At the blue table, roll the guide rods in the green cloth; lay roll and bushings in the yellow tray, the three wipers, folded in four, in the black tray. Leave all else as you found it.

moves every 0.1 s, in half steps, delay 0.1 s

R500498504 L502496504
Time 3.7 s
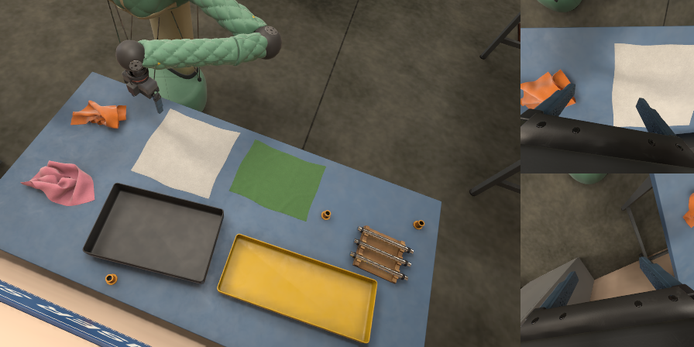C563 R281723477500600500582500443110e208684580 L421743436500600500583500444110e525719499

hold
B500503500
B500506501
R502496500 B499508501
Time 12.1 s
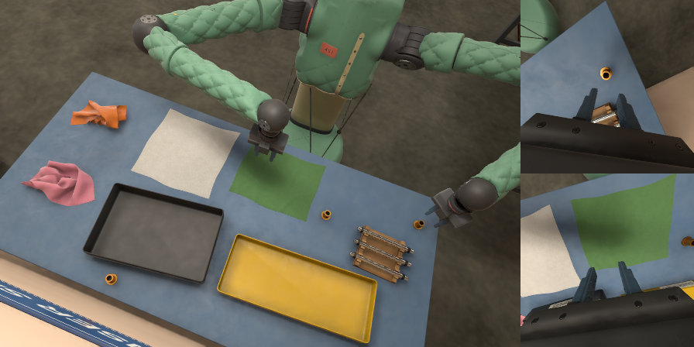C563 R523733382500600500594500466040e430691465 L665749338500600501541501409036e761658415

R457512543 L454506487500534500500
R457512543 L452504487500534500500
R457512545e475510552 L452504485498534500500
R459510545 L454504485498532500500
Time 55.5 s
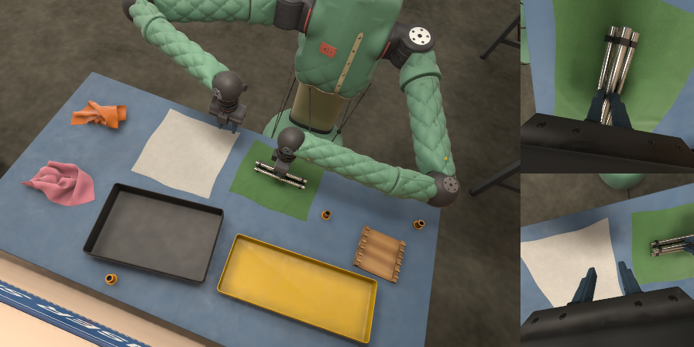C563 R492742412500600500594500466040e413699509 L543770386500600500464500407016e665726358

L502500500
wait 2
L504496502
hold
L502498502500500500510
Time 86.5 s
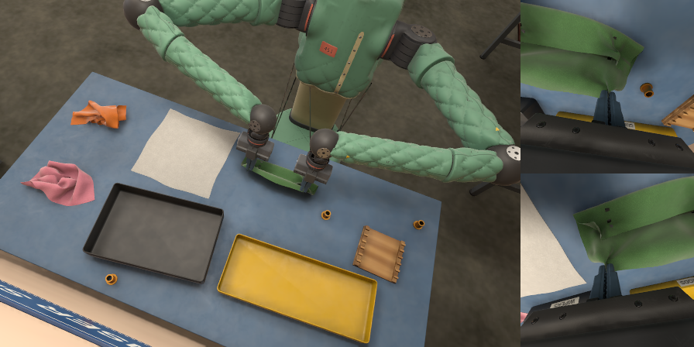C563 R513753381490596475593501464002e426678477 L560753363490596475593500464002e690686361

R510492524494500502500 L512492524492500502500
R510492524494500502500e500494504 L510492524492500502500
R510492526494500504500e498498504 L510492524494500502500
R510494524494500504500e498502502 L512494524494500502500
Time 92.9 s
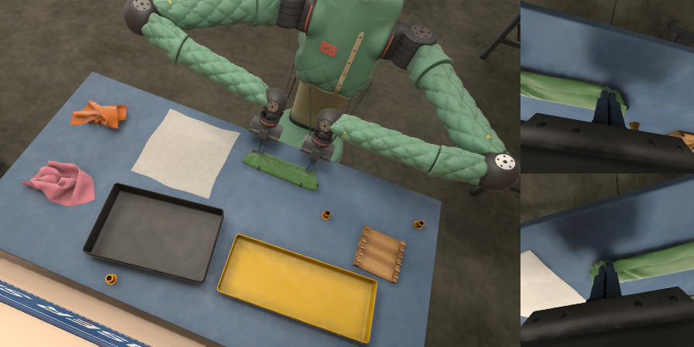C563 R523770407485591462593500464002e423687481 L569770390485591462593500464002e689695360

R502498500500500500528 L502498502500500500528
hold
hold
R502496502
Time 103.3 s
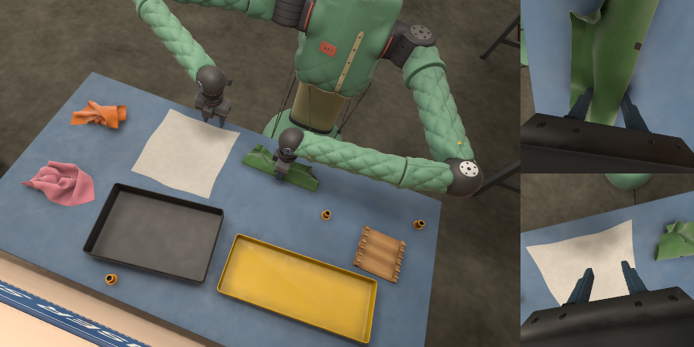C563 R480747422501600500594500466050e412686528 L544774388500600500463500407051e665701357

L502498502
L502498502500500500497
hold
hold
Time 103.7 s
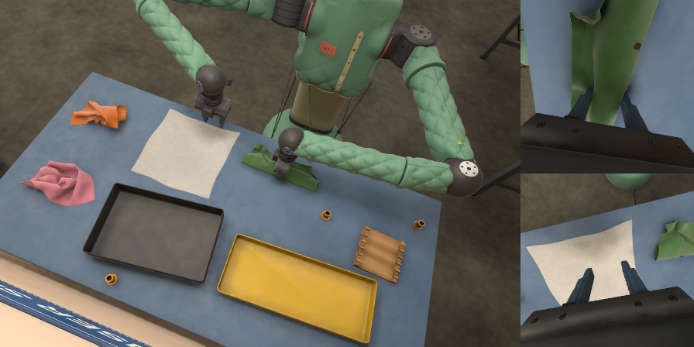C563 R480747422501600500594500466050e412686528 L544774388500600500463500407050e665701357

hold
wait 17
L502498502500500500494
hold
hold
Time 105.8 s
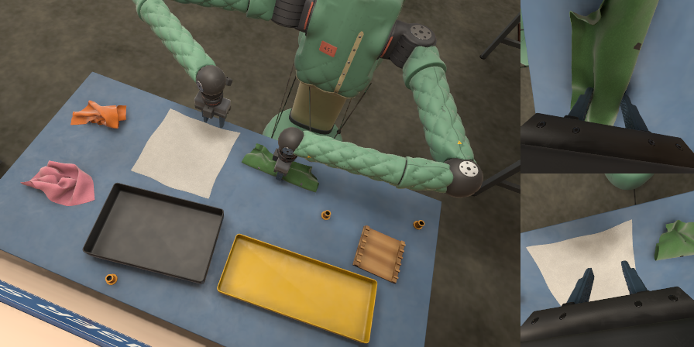C563 R480747422501600500594500466050e412686528 L544774389500600500463500407050e665701357

hold
hold
L502498502502500502490
hold
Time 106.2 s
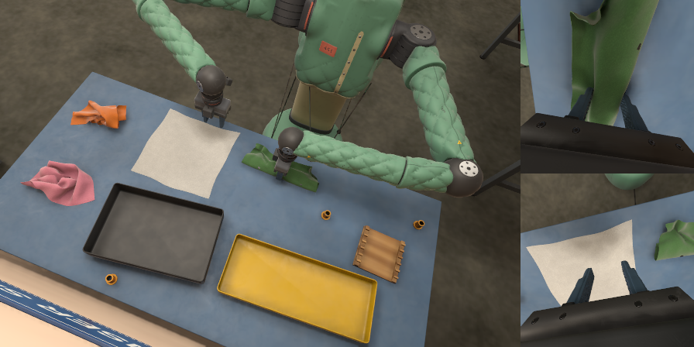C563 R480747422501600500594500466050e412686528 L544774389500600500463500407049e665701357

hold
hold
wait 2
L502496502
L502494500
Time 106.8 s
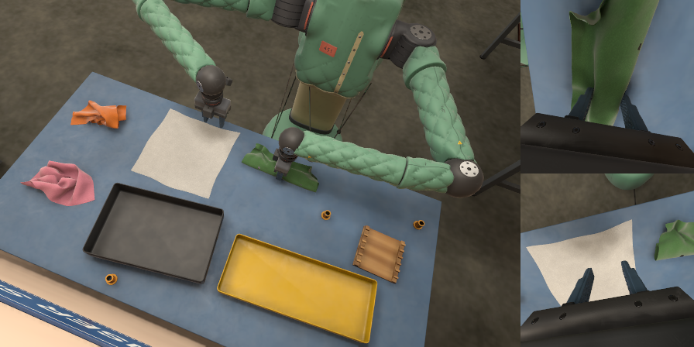C563 R480747422501600500594500466050e412686528 L544774389499600500463500407049e666702357

L502492500
L502488500
L502482500
L502482500500500498500
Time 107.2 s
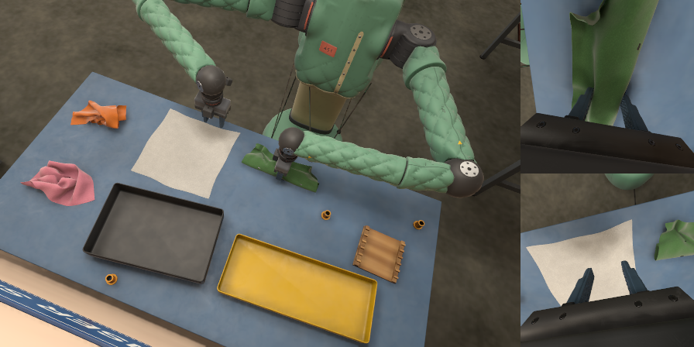C563 R480747422501600500594500466050e412686528 L544773388499600500463500407049e666701357

L502482500
L502486500500498500490
L502486498500498500490
L502484498500500500490
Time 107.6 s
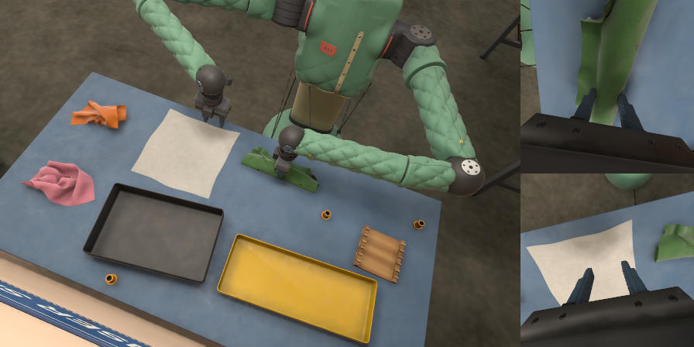C563 R480747422501600500594499466050e412686528 L544770388500600501464501407039e666700357

L502484500500500500490
L502484500498500500490e494490500
L502488500498500500490
L502490500500500500491
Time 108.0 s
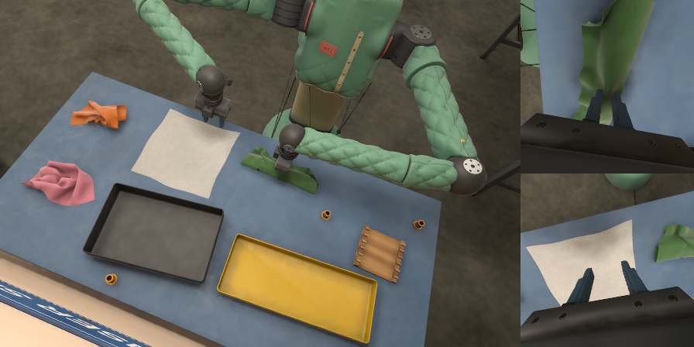C563 R480747422501600500594500466050e412686528 L544767388500600500464500407019e666698357

L504496500500500500495
hold
L502498502
hold
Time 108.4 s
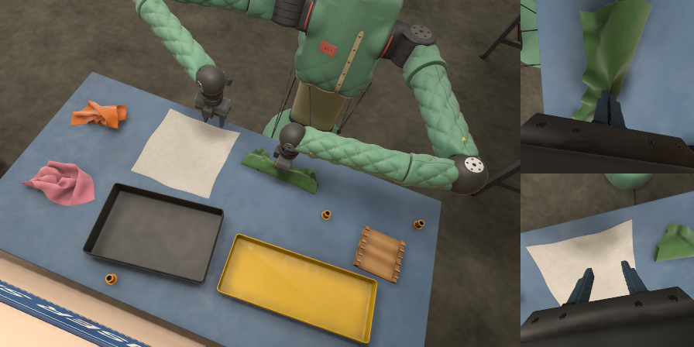C563 R480747422501600500594500466050e412686528 L544766387500600500464500407002e666697357

hold
L504500508502502500500
L506504514
hold
L502498504500500502500
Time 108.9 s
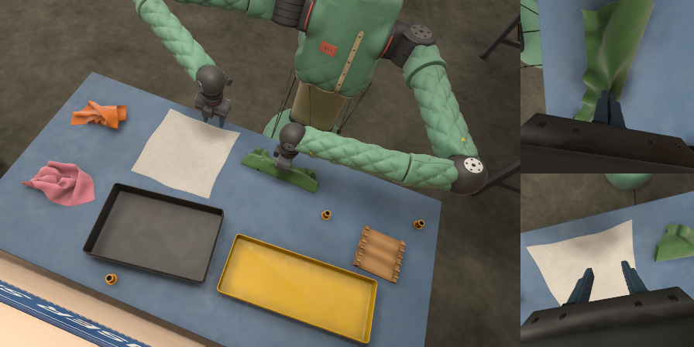C563 R480747422501600500594500466050e412686528 L545767389501600501463501407002e666697357

L502496502
hold
hold
L504498504500500500507
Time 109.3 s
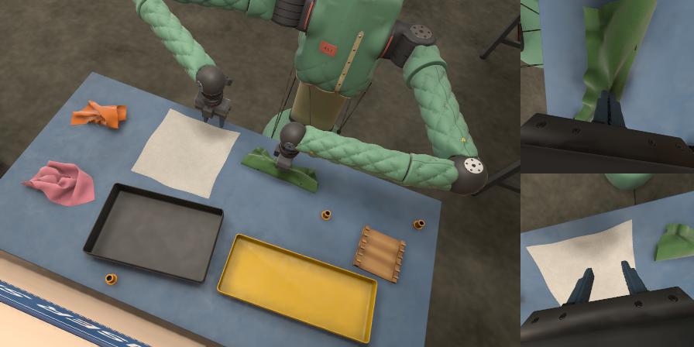C563 R480747422501600500594500466050e412686528 L545767389500600501463501407002e666698357

L504498508
L508498514498500500500
L510500520
L512500522
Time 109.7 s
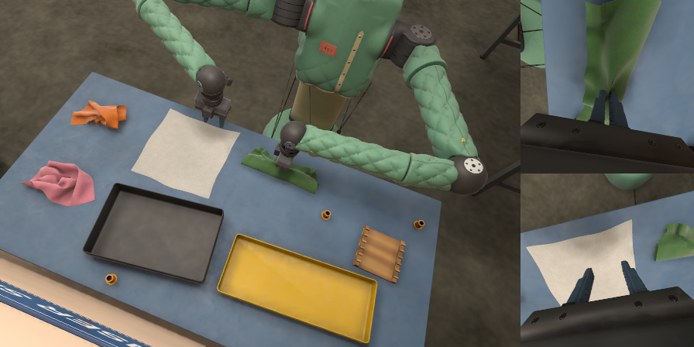C563 R480747422501600500594500466050e412686528 L545767391500600500463500407008e666698357

L510500522
L510500522
L510500522
L510500520
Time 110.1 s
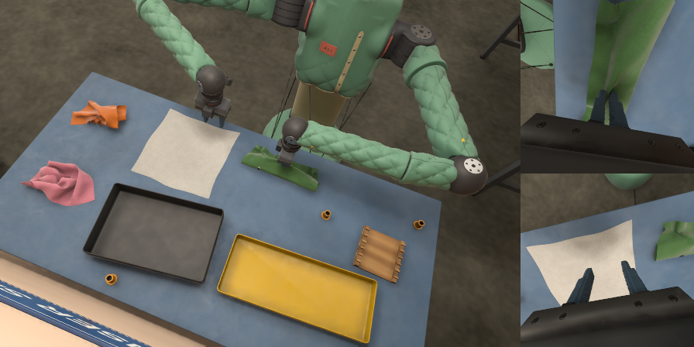C563 R480747422501600500594500466050e412686528 L547768395500600500463500407009e666698357

L510502520
L510508518
L508512516
L506516512e492508500
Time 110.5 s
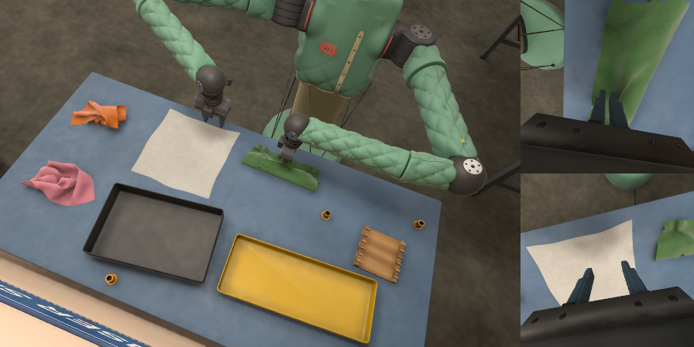C563 R480747422501600500594500466050e412686528 L548769399500600500463500407008e666699357

L506516510
L506514512
L508510516
L510506520
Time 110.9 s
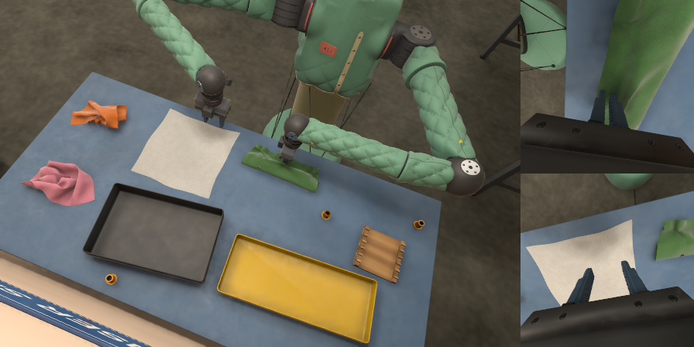C563 R480747422501600500594499466050e412687528 L549773402500600500463500407008e666700357

L510502522
L510500522
L510498522
L510494520
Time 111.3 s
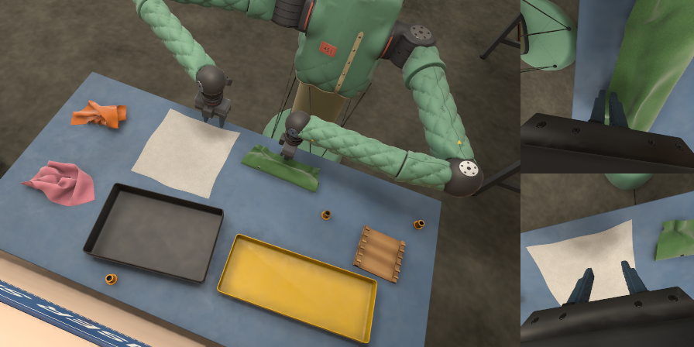C563 R480747422501600500594500466050e412687528 L551774406500600500463500407008e665701357

L510490518
L510484512
L510480508
L508476504
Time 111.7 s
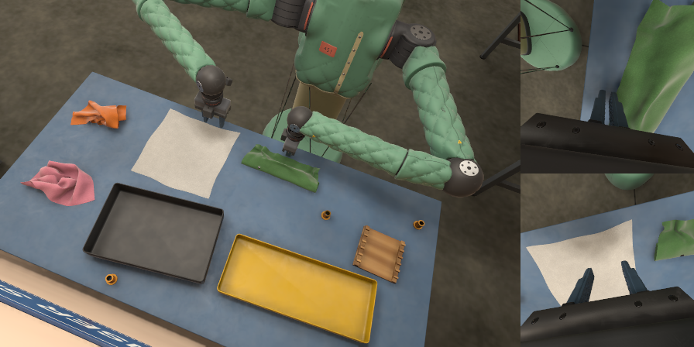C563 R480747422501600500594500466050e412687528 L552773409500600500463500407008e665701357

L508476504
L508476504
L508476504
L508476502
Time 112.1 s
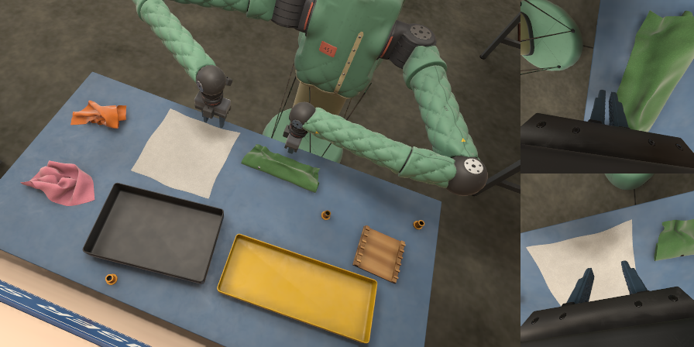C563 R480747422501600500594500466050e412687528 L554768410500600500463500407008e667698357

L508476502
L508476504e504488500
L508476504e504486500
L508480502
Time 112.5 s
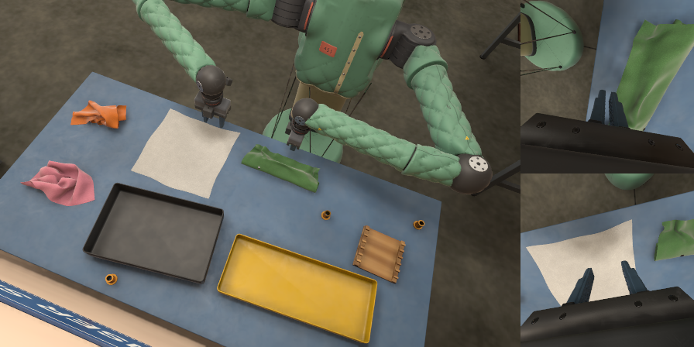C563 R480747422501600500594500466050e412687528 L555763411500600500463500407008e668695357

L506486502
L504488502
L504492502
hold
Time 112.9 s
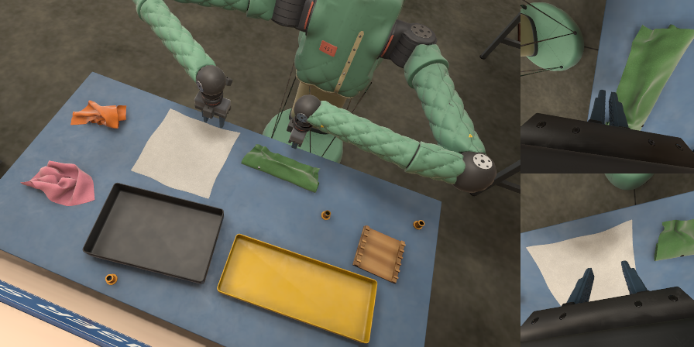C563 R480747422501600500594500466050e412686528 L556760411500600500463500407008e669693357

hold
hold
R506498498500506502530 L504496498500500500540
R512500496500512502500 L506496492500500500540
R520504492500520500500 L510498484500500500540
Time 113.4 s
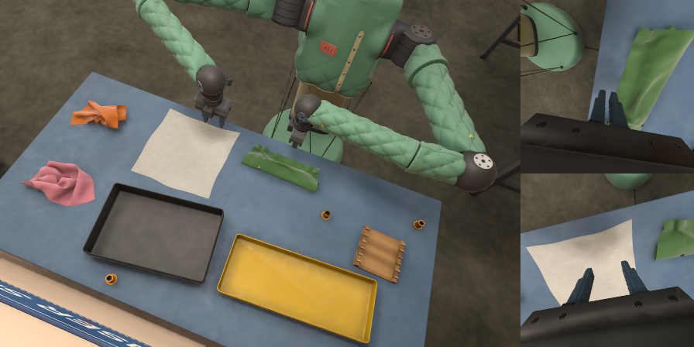C563 R480747422500600500594500465053e412686527 L556760411500600500463500407008e669693357

R526506488500530500500 L514498478500500500540
R528506484500534500500 L516498474500500500540
R528506484500536500500 L516498474498500500528
R528506486500536500500e507490460 L514498474
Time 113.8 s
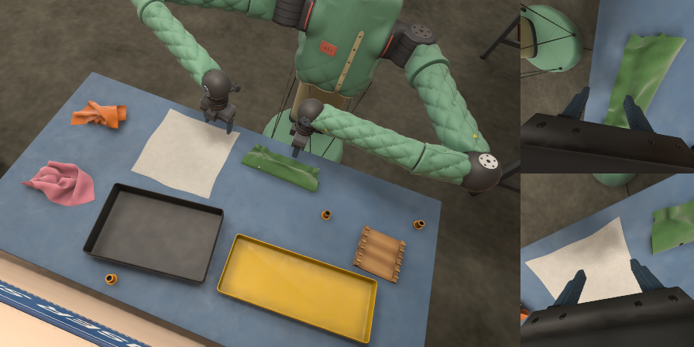C563 R485749419500600500585500447080e413685522 L558760406500600500463500407072e674693358

R528506486500536500500e507488460 L514496476
R528506484498534500500e507492460 L516496476
R528506484500534500500 L516496474
R528506486500536500500 L516498474
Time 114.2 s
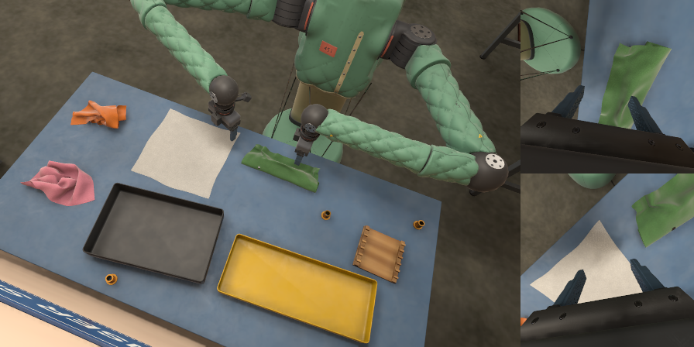C563 R490751415500600500568500427080e414683515 L561760401500600499463500407080e679693358

R528506486500534500500 L514498474
R528506486500534500500 L514498474
R528506484500536500500 L514498474
R528506484500534502500e511490456 L516498476
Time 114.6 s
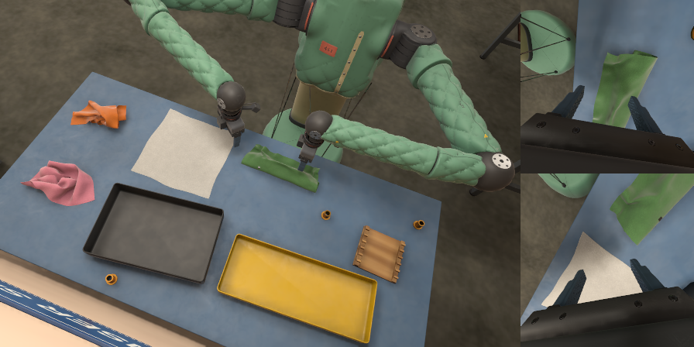C563 R496753412500600501546500411080e415682507 L564760395500600499463500407080e684694359

R528506486498534502500e511490460 L516496476
R530506486498534500500e511496460 L516496474
R528506486500536500500e511498458 L514496474
R528506484500534500500e513498456 L514498476
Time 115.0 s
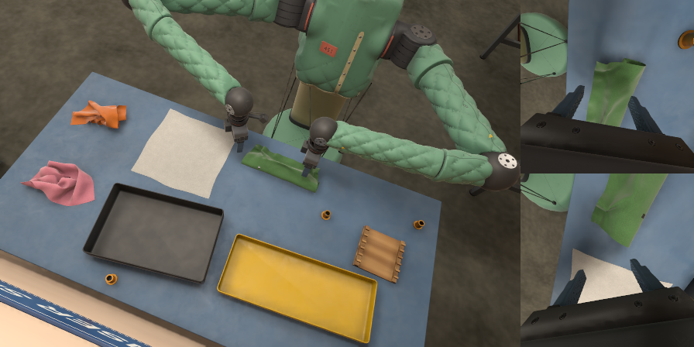C563 R502755409500600500522500402080e417680500 L567760389500600499463500407080e689694360

R528506484500534500500e513498458 L514498476
R528506484500536500500 L516498474500498500500
R528506486500536500500 L516496474e514498504
R528508486500534500500 L514498476
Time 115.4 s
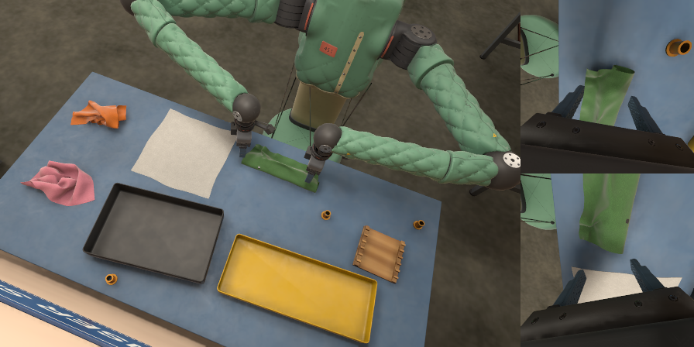C563 R507757405500600501495501400080e420679493 L570760383500600499463500407080e693695361

R526506486500532500500 L514496476
R524504486498530500500 L512496478
R520502490498524500500 L510496484
R514502496500516500500 L508498490
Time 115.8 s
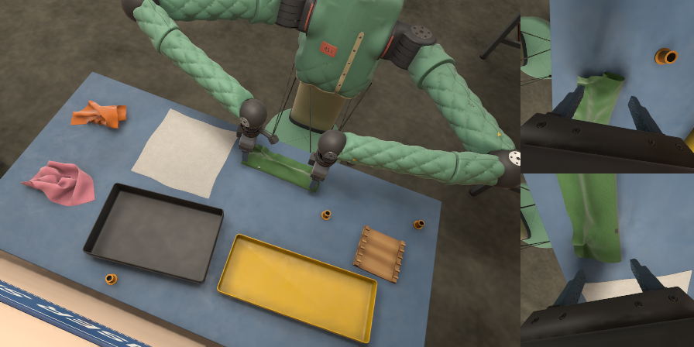C563 R513759402500600500469500405080e423678485 L573760378500600500464500407080e697694362

R508500498500508500500 L506498494
hold
hold
hold
